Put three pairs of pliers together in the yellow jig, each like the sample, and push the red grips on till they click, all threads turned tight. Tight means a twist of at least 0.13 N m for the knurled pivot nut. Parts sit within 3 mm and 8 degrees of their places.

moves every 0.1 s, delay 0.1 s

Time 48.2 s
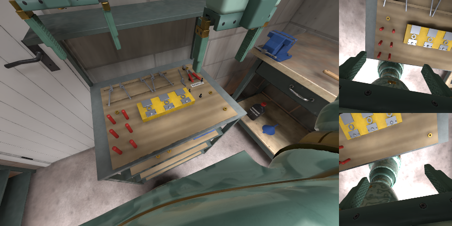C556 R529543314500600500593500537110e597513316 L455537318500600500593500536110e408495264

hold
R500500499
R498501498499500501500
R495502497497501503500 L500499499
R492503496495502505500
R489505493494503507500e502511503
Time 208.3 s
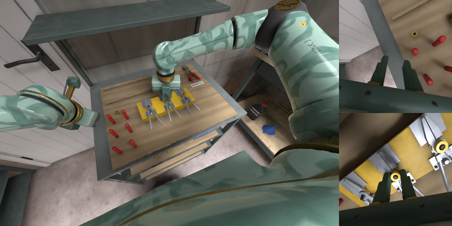C556 R497609340501600500600499497019e565529331 L426594309479586546593532482030e377530248

R501499499500502500500
hold
hold
R500499499500510500500
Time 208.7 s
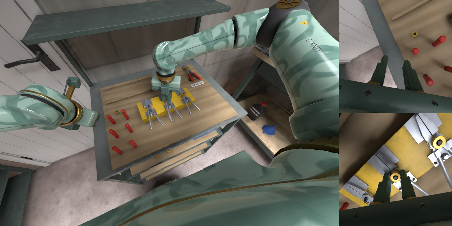C556 R497608340501600500600499493019e565528331 L426594309479586546593532482030e377530248

R500499499500519500500
R500499500500515500500
R501499500500506500500
hold
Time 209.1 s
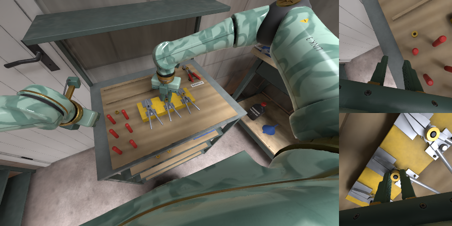C556 R497609340501600500597499475018e564527331 L426594309479586546593532482030e377530248

hold
R500499500500500499511
hold
hold
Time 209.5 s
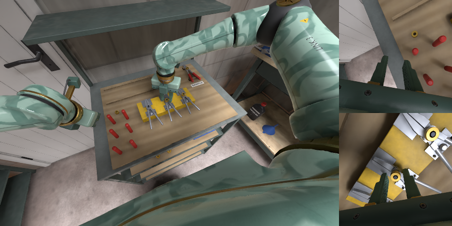C556 R497608340501600500597499475029e564527331 L426594309479586546593532482030e377530248

hold
R502493500 L502501503497500499504
R503480500501500501500 L505503510493499496500
R514476506503500502500 L508505518489498494500
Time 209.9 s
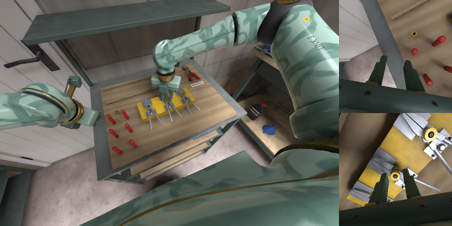C556 R497606341501600500597499474029e564526331 L426594310480588543593531481034e377530249

R531482514506500503500 L510507523485497493500
R545491521507500503500 L513510525484497492500
R550495523508500504500 L513513526484496491500
R550496524509500504500 L511520523485497491500
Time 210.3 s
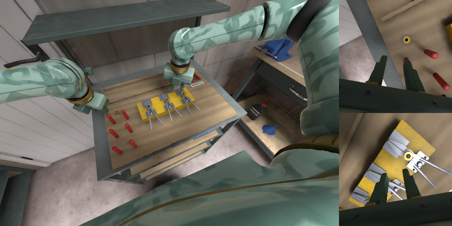C556 R511600347497600509597505475029e578523327 L431598320489597522597516480034e384530258

R550496524509500504500 L510528520487497493500
R550496524509500504500 L508529516489498495500
R550496523509500504500 L506523512493499496500
R550495523510500504500 L503514507496499497500
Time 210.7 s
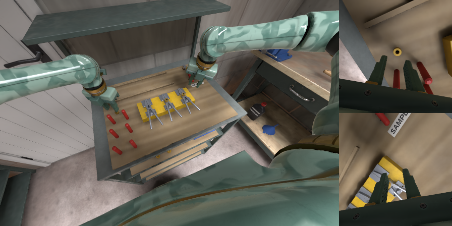C556 R532598358490597522596515476029e600527318 L435609328499600502598502482034e393537269

R549495523510501504500 L501506502
R550495524509501504500
R550496524509500504500
R547495523509500503500
